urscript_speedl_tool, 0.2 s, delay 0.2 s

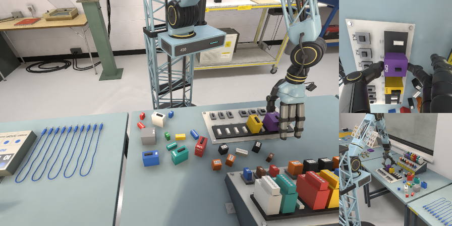R 433 512 512, 0 100 -5, 10 -5 -99, 51, tips 0 -38 175, 30 99 175, 0 36 177, -30 103 173. Camera 585, -2 68 73, 100 3 0

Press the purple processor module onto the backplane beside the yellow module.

speedl(in_tool([0.000, 0.000, 0.002, 0.00, 0.00, 0.00]), a=5)
rq_move(195)
set_thumb([0.000, -0.019, 0.009])
set_index([0.000, 0.000, 0.000])
set_middle([0.000, 0.023, 0.015])
set_ring([0.000, -0.007, 0.005])
